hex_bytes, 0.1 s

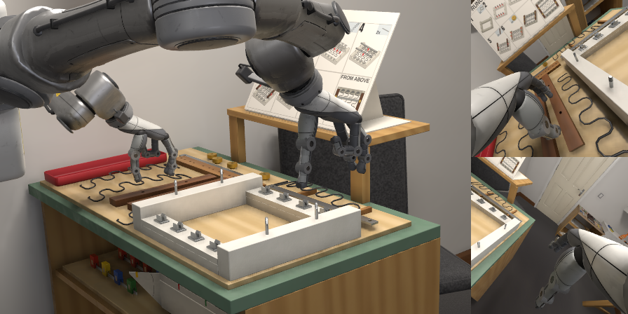R 129 356 1187, 0 100 0, 81 0 58, 104, tips 9 -10 133, 26 112 135, 7 113 135, -11 43 72. L -212 503 1731, 1 100 1, -81 1 -59, 63, tips 12 -11 134, 25 -90 136, 7 -91 135, -11 -44 72. Base. Camera 592, -1 26 96, 100 5 0

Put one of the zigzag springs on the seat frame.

8047FF7FE8008008000008008008008008008008008008008008008006EF7BD81C800800800630800800800800800800800800800800800800800800800
